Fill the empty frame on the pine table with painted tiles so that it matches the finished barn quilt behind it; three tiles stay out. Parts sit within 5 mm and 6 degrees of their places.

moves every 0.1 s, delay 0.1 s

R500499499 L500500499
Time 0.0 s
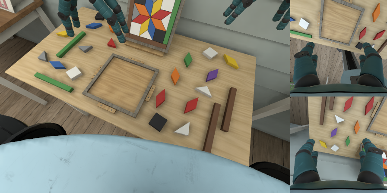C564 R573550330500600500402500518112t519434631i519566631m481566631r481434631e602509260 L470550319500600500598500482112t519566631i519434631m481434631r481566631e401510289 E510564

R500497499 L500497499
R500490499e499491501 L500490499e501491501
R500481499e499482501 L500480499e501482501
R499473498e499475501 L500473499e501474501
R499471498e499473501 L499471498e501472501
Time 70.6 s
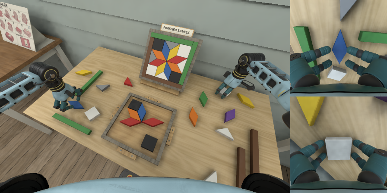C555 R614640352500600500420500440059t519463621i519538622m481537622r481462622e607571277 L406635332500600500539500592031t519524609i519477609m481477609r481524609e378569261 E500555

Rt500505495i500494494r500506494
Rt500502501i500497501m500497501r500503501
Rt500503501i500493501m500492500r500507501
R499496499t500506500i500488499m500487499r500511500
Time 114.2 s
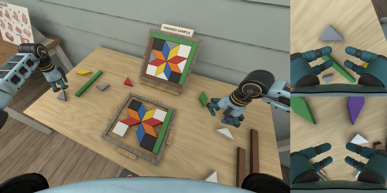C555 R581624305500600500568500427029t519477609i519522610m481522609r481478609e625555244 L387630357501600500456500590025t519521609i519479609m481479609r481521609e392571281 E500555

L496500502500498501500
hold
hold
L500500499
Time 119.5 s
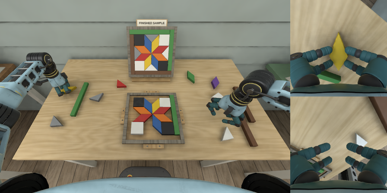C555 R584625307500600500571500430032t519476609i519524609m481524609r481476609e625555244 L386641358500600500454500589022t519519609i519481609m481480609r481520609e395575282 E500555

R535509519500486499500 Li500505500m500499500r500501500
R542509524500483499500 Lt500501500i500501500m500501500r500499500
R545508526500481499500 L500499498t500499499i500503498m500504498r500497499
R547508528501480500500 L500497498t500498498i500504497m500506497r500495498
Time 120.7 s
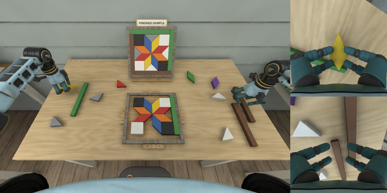C555 R626632331499600499599501484033t519475609i519524609m481524609r481476609e621561257 L393632354500600501468499595019t519518609i519483609m481482609r481519609e389573277 E500555

R524510513501489499500 L560496471499536499500
R515508508501493499500 L568499467499541499500
R508504504 L574500464499545499500
R504502502 L578500463499547499500
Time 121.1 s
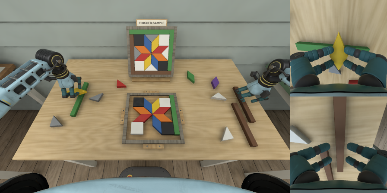C555 R633635335499600500600501494033t519475609i519524609m481524609r481476609e619563261 L413631345499600501510499600019t519518608i519483609m481482609r481519609e386574272 E500555

L580500462499549499500
L581499462499549499500
L582499461499549499500
R500500499 L582499461499549500500
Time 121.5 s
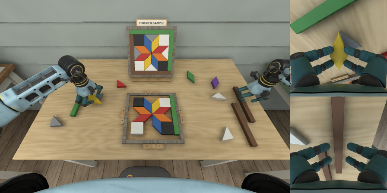C555 R633636335500600500600500494033t519475609i519524609m481524609r481476609e619564262 L439631333500600501559499581019t519518608i519483609m481482609r481519609e389577274 E500555

L582499461499550500500
L582499462499550499500
L581500462500549499500
R499499499 L581500462500549499500
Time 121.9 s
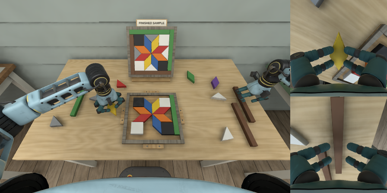C555 R633636335500600500600500494033t519475609i519524609m481524609r481476609e619564262 L465631320500600500593500538019t519518608i519483609m481482609r481519609e399581282 E500555

L581500462500549499500
L579501462500548499500
L571501466500543499500
L560502471500537499500
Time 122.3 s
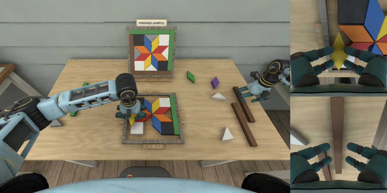C555 R633636335500600500600500494033t519475609i519524609m481524609r481476609e618564262 L490632308500600501599500486019t519518608i519483609m481482609r481519609e416584291 E500555

L543501479500527499500
L528501485500518499500
L514501492
L507500495
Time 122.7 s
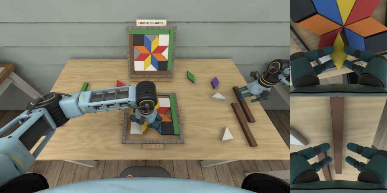C555 R633636335500600500600500494033t519475609i519524609m481524609r481476609e618564262 L501632303500600500592500461019t519518608i519483609m481482609r481519609e425585294 E500555

L502500498500502500500
L500500499500501500500
L499500499
L499500499
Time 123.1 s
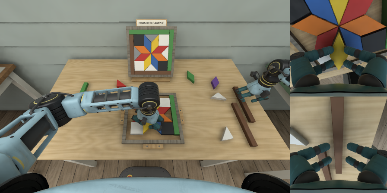C555 R633636335500600500600500494033t519475609i519524609m481524609r481476609e618564262 L502633302500600500592500460019t519518608i519483609m481482609r481519609e426585294 E500555

hold
hold
hold
hold
L498500499
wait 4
R499500499 L499501500
R498501499 L500503501
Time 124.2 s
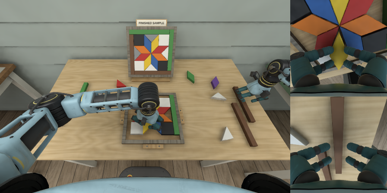C555 R633636335500600500600500494033t519475609i519524609m481524609r481476609e618564262 L502633302500600500592500460019t519518608i519483609m481482609r481519609e426585294 E500555

R498503498 L500504501
R498504498 L500505501
R499504498 L499505500
R498504498 L499505499
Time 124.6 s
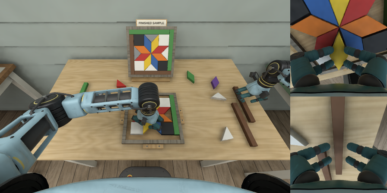C555 R633637335500600500600500494033t519475609i519524609m481524609r481476609e618564262 L502634303500600500592500460019t519518608i519483609m481482609r481519609e426585294 E500555

R498504498 L499504499
R498505498 L499505500
R499505498 L500505501
R499506499 L501505502
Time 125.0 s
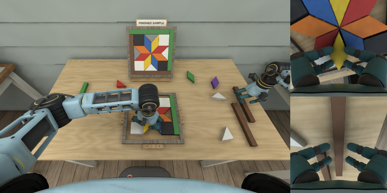C555 R633639335500600500600500494033t519475609i519524609m481524609r481476609e618565262 L502636303500600500592500460019t519518608i519483609m481482609r481519609e426586293 E500555

R499506499 L501505502
R499506499 L500504502
R499506499 L500504501
R499506499
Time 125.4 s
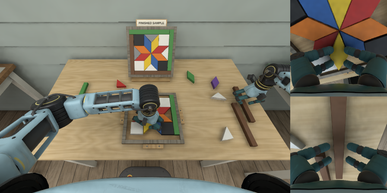C555 R633641335500600500600500494033t519475609i519524609m481524609r481476609e618565262 L503638304500600500592500460019t519518608i519483609m481482609r481519609e427586293 E500555

R499505499
hold
hold
hold
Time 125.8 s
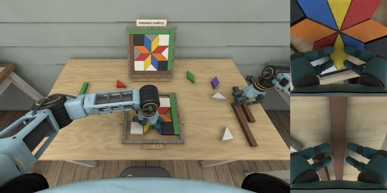C555 R633643335500600500600500494033t519475609i519524609m481524609r481476609e617566263 L503638304500600500592500460019t519518608i519483609m481482609r481519609e427586293 E500555

hold
R499499499500499499500t500505500i500495500m500495500r500505500 Lt500498499i500503498m500504498r500496497
L499499499t500499500i500501500m500501500r500499500
Rt500505500i500495500m500495500r500505500 L499498499t500502500i500498500m500498500r500502500
Rt500505500i500495500m500495500r500505500 L499496499t500504500i500496500m500496500r500504500
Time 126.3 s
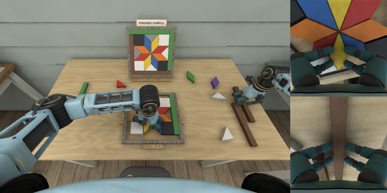C555 R633643335500600500600500495024t519480609i519520609m481520609r481480609e617566263 L503638304500600500592500460020t519518609i519482609m481481609r481520609e427586293 E500555

Rt500505500i500495500m500495500r500505500 L499492499t500505500i500494500m500494500r500505500
R499498498t500500499i500499500m500499500r500501500 L498488499t500504500i500495500
R500495498t500501498i500496497m500496497r500503497 L491485502
R500492499t500504497i500493495m500493495r500506496 L482484507500498500500i500498500m500499500
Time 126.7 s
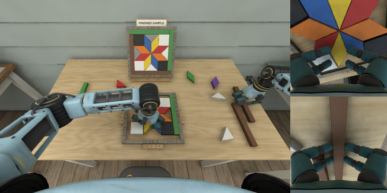C555 R633643335500600500600500495021t519482609i519518610m481518610r481482609e617566263 L502635304500600500592500460031t519524609i519477609m481476609r481524609e426585294 E500555

R499486499t500505496i500492494m500492494r500508494 L466486514500497500500t500501501
R497481499t500505497r500508495 L452489520500495500500e461493491
R492478498i500493496m500493496 L436493527500493500500
R485479496t500504498r500507496 L424496532500492500500
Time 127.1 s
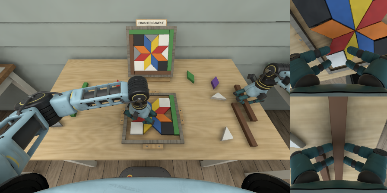C555 R632638335501600500600499495018t519483608i519517608m481517608r481483608e618564261 L489631310501600500593500464033t519525609i519476609m481476609r481524609e415582291 E500555

R472483495 L417498535500491500500
R459489493e504492494 L413499536500491501500
R441494491 L412500536500491501500
R426497489 L412500537500491501500
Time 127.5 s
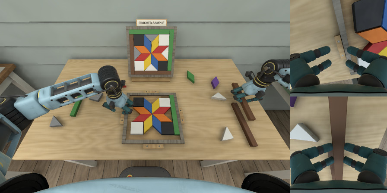C555 R621634334501600500600499495018t519483608i519517608m481517608r481483608e620562258 L463631323501600500596499474033t519525610i519476609m481476609r481524609e397577283 E500555

R415499487 L413500537500491500500
R410500486500499501500 L413500537500490501500
R408500486 L412502537501490501500
R407500486 L414505536501491501500
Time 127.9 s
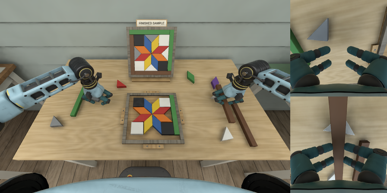C555 R594634330501600501600499495018t519483608i519517608m481517608r481483608e620563260 L436632335501600499599499484033t519525610i519476609m481476609r481524609e388572276 E500555

R407500486 L422509532501492501500
R408500486500499501500e478513534 L433511527501493501500
R408500486 L451510520501495501500
R409500486 L469507513501496501500
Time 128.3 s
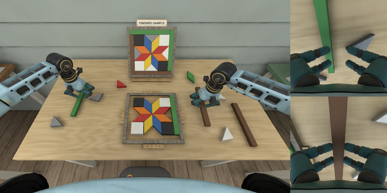C555 R565634327501600501600499496018t519483608i519517608m481517608r481483608e614567269 L413635345501600499600499492033t519525610i519476609m481476609r481524609e386570274 E500555

R409500485 L484504507
R410500486500499501500 L493502503
R409500485 L497501500
R410500486
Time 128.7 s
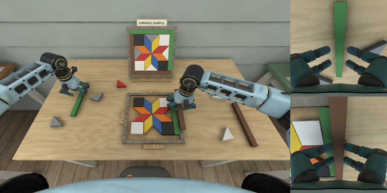C555 R535634323501600500600499497018t519483608i519517608m481517608r481483608e600573283 L409636347500600500600500494033t519525610i519476609m481476609r481524609e386570274 E500555

R410500486500499500500 L500500499
R411500486
R412500486
R415501487501499501500
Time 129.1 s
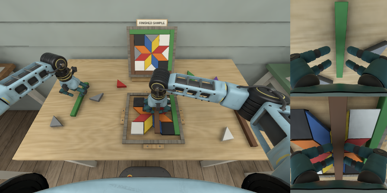C555 R507635319502600500600498498018t519483608i519517608m481517608r481483608e578577294 L409636347500600500600500494033t519525610i519476609m481476609r481524609e387570274 E500555

R424501488
R437502489
R455502492
R471501495
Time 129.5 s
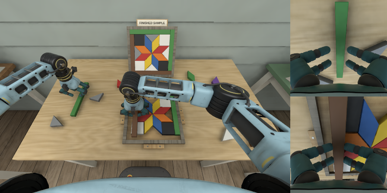C555 R485636316502600500600498498018t519483608i519517608m481517608r481483608e558578297 L409636347500600500600500494033t519525610i519476609m481476609r481524609e387570274 E500555

R485501497
hold
R498500499500500501500
hold
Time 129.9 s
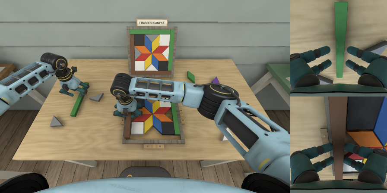C555 R480636316501600500600499498018t519483608i519517608m481517608r481483608e554578296 L409636347500600500600500494033t519525610i519476609m481476609r481524609e387570274 E500555

hold
R501500499
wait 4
R503500499 L502499499
L503499499
hold
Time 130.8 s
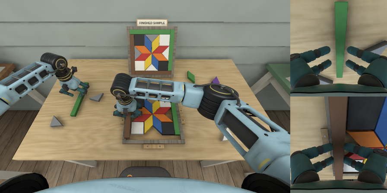C555 R480636316501600500600499498018t519483608i519517608m481517608r481483608e555578296 L409636347500600500600500494033t519525610i519476609m481476609r481524609e387570274 E500555

hold
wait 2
R501499500 L501500498
R501499501 L501501498
R501501502 L502503498
